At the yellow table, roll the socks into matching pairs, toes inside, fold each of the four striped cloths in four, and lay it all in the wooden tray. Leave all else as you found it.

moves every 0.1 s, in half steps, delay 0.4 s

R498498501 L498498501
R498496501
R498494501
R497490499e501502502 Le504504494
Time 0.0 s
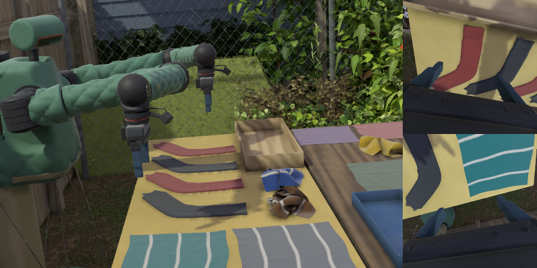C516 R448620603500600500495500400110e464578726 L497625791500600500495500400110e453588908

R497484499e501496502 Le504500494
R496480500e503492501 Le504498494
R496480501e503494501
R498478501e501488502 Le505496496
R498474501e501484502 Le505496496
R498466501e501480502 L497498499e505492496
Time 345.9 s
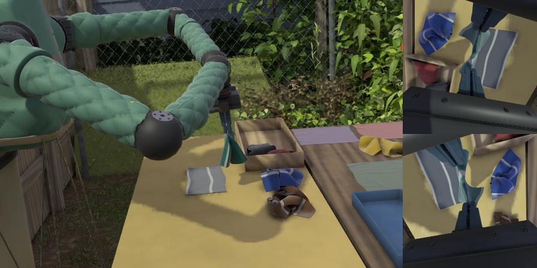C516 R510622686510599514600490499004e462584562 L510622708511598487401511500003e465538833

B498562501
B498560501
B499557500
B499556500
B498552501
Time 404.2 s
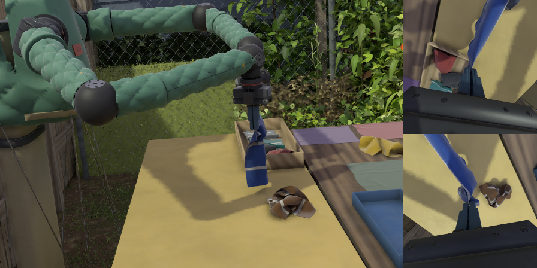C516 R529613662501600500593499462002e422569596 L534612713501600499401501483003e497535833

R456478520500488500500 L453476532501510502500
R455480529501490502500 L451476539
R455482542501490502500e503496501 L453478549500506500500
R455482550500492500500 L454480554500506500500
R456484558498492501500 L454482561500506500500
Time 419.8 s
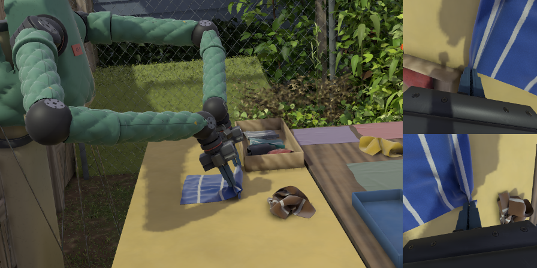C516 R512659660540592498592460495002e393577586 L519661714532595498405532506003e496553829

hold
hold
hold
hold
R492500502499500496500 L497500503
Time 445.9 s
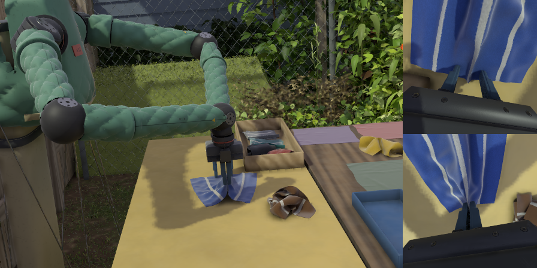C516 R506657658502600500600498503003e401577589 L505670711500600500400500499043e494565828

L499502503500500500490
L499502503500500500490
L499502503500500500490
L499502503500500500490
L497502503500500500490
L497502503500500500491
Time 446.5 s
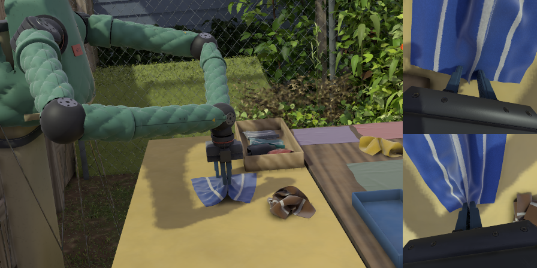C516 R506657658502600500600498503003e401577589 L505670711500600500400500499033e493566828

L499502503500500500493
L499500503500500500495
hold
L499502503
hold
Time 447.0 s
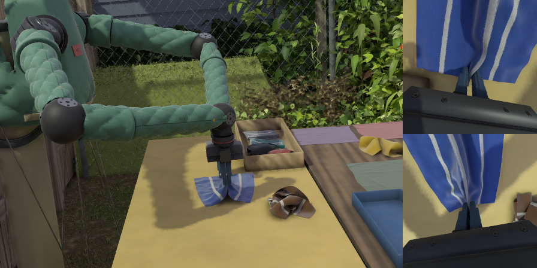C516 R506657658502600500600498503003e401577589 L505670711500600500400500499011e493566828

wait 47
R499494503 L499488503499500498500
R499492503499500498500 L499472503499500496500
R497484503501500496500 L499450503498498494500
R497478503500500494500 L497438503499498492500
R496474501499500492500 L497434503501500489500e507460496
R496470501499502492500 L499434503501500489500e506458494
R498462501500502487500 L499434503500500487500e505460496
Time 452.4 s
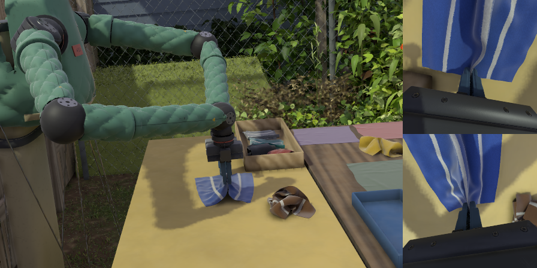C516 R506656658502600500600498502003e401577589 L505667711501600500400501499003e494564828

R499454503499500484500 L499434503500500485500e505460494
R497446503499500484500 L499434504499500484500e504460492
R499442503501502485500 L501436504499500484500e503460491
R499448503500502487500 L499448503500500487500e502468493
R499462503499500492500 L498464501501502491500e501482489
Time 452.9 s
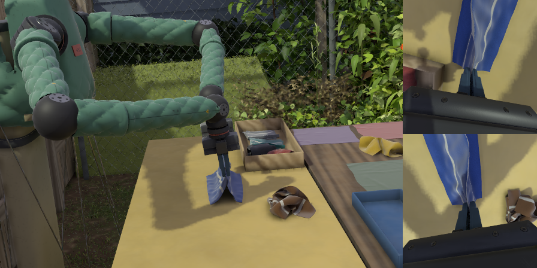C516 R506650658510600500600490502003e398574586 L505652711510599500401510498003e496553830

R501476502 L498480501
R499492503501500497500
hold
hold
hold
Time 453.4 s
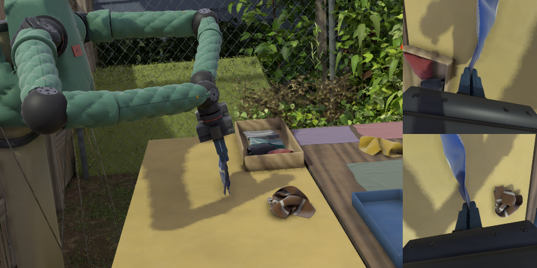C516 R506637658522598500598478501003e393569583 L505638712523597500403523499003e496541831

hold
hold
hold
R498496501
hold
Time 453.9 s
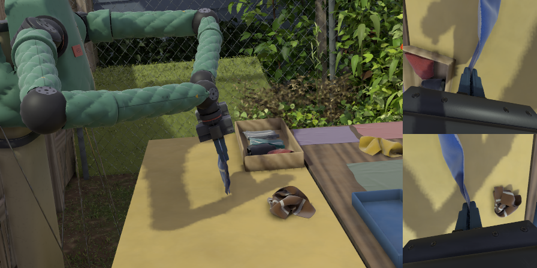C516 R506637658523597501597477501003e392568583 L505638712523597500403523499003e497541831

L499496503
hold
R497498503 L497498503
R492510502499500496500 L494508502499498496500
R488522502498500494500 L490520501500498494500
R480532502499500490500 L479528500499500492500
R473536502500500487500 L471532501500500487500
R463532501500500485500 L461530502500500485500
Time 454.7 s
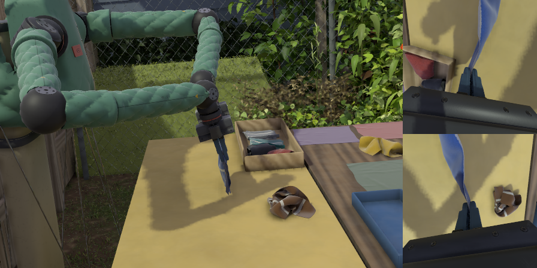C516 R506637658523597501597477501003e392568583 L505637712523597500403523499003e497541831

R454526502500498485500 L454526502500500485500
R448522502500500485500 L448524502500500485500
R449522504500500485500 L450522501500500485500e497514463
R450526501500500485500 L451526503500500485500
R454528500500500485500 L453528503500500485500
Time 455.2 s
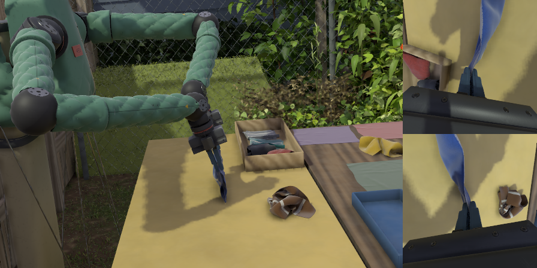C516 R500645658531595500595469501003e385568581 L500645711531595500405531498003e496545828

R456530501500500485500 L454532502501500485500
R455532504501500485500 L456532501501500483500
R456532501501500483500 L456532501499500484500
R457534503499500484500 L459534503500500485500
R459536503499500484500 L459538503501500485500
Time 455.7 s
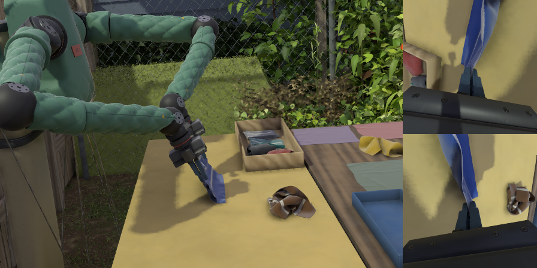C516 R488653657544590500590456501003e374563578 L487652711544590500410544498003e496549821

R461536502500500485500 L461536502501500483500e487532452
R469528501500500487500 L466528500500500487500e487528460
R478520503499500492500 L477520501499500492500e492520473
R488510502 L490510503
R496500501499498498500 L497500503499500498500
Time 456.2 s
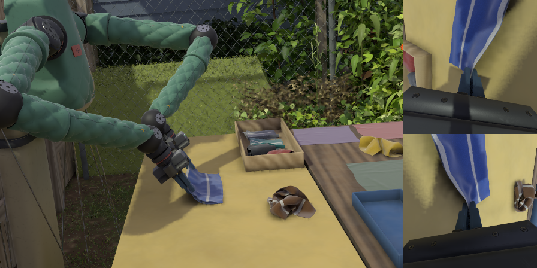C516 R477662657556583500583444501003e366561577 L477662711556583501417556499003e494557811

hold
R499496503500500500500
R496496501500502500517 L497498503500500500517
R490494503 L492494502
R484492503500500500500 L486492502
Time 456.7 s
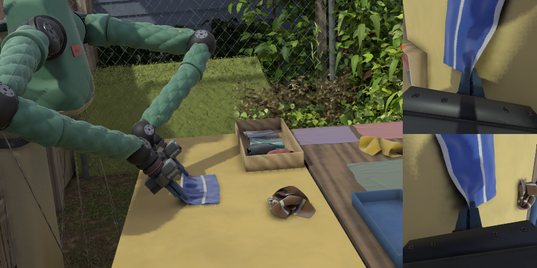C516 R472667657561579500579439502003e364562577 L472667711562579501421562499003e492561805

R477488501501500502500 L477488501501500502500
R471486501 L471488501
R469486501499500504500 L469488501499500504500
R470490503 L467490502
R476490503 L473492502
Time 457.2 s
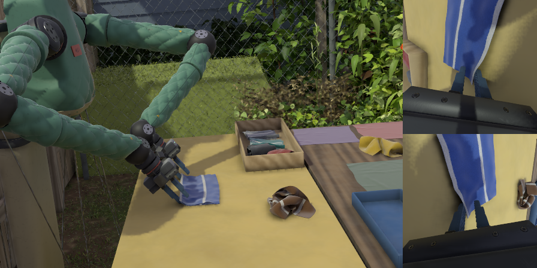C516 R471667657561579500579439501020e363561576 L471666711562579501421562499020e492561805

R482494502501500502500 L482494502501500502500
R490496501 L490496501
hold
hold
hold
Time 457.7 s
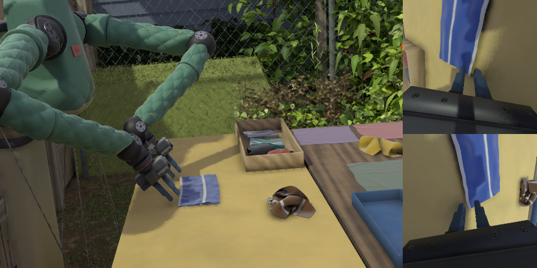C516 R464664657559580500580441501020e360556575 L463664711559580500420559499020e492562804

R497488503499504504526 L507486502499506504526e504482507
R493476504501510510500 L515476501499512511500
R494466506504516518500 L525466500499518517500
R492466509505520522500 L531466499498524521500
R494468513506522519500 L536468495500528521500
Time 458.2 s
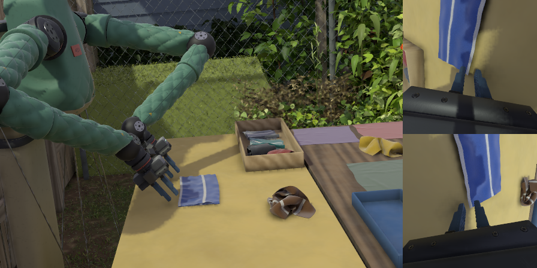C516 R463664657559581500581441501020e360555575 L462664711559581501419559499020e491562804

R496474514507524517500 L538474494502528518500
R499478515507528515500 L539476490503530516500e508458531
R499480517507528515500 L541478485503530516500e506462525
R498482520509528514500 L543480484501530516500e504464518
R499484523509528514500 L541484485501530516500e503472516
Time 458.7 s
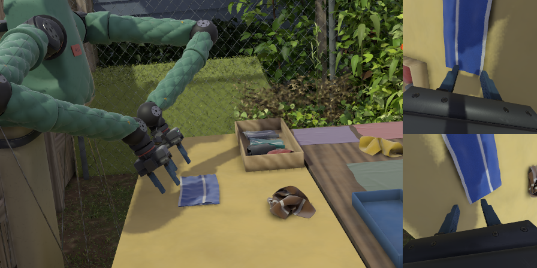C516 R461657659545589495588455484046e362554575 L470657710544589491412545516046e495552815

R500486525509528514500 L537486484503530516500
R502488525508528512500 L534488483503530516500
R501494523507528510500e530526507 L528492483502530514500
R502496525509530510500 L527494481502532512500
R504496526511530507500 L523496480504532511500
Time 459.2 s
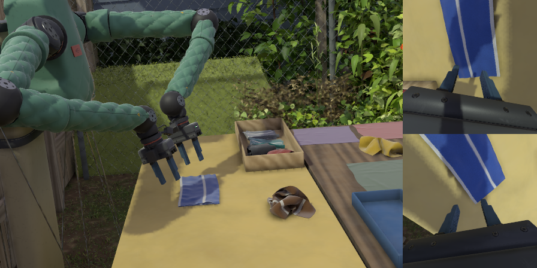C516 R462653664531595492586469459046e367560576 L482653706526595483414531541046e496541822

R507496527510530505500 L521496481506532511500
R509498529509532503500 L521496479507532508500
R509500529509532503500 L520498477507532508500e497518470
R511498528512530505500 L516498476506532511500e496522468
R513498527512532505500 L512498477506534511500
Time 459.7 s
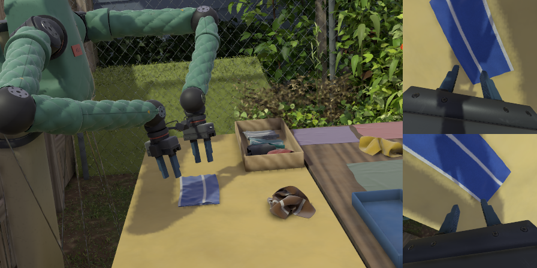C516 R463652669521598494574480435046e373566579 L489652700509598481426519565046e496538823

R513498527509532503500 L508500479505534509500
R511500528509532503500 L504498480507534508500
R512500525509532501500 L500500481506532506500
R512502524506534500500 L498502482504532505500e492526456
R511506522506534498500 L496508482503534503500
